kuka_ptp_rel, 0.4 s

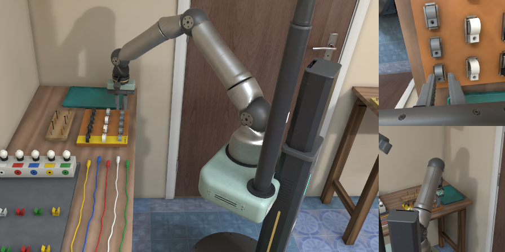R joints 14 48 19 84 -18 51 -115, 638 -25 49, 0 0 -100, 82 58 0, 20. Torso joints 458. Base. Camera -283 1067 866, 40 -75 -53, -85 -52 8

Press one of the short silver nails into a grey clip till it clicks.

PTP_REL {A1 -10.64, A2 1.43, A3 -5.53, A4 -7.32, A5 6.81, A6 2.93, A7 29.16}
